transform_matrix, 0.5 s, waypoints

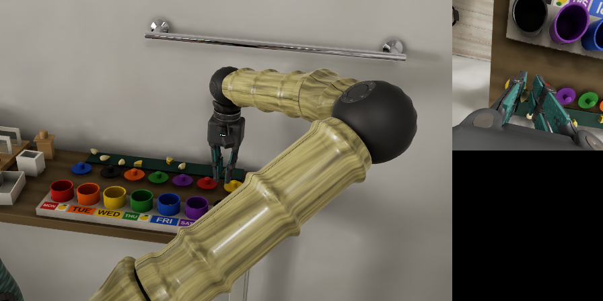R 728 -327 72, 1 0 -100, 8 100 0, 15. Camera -300 -463 714, 87 11 -49, 16 -99 5
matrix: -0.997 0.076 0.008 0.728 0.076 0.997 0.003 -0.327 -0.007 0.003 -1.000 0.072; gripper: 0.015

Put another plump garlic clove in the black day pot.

matrix: -0.997 0.076 0.006 0.621 0.076 0.997 0.004 -0.343 -0.005 0.004 -1.000 0.082; gripper: 0.014
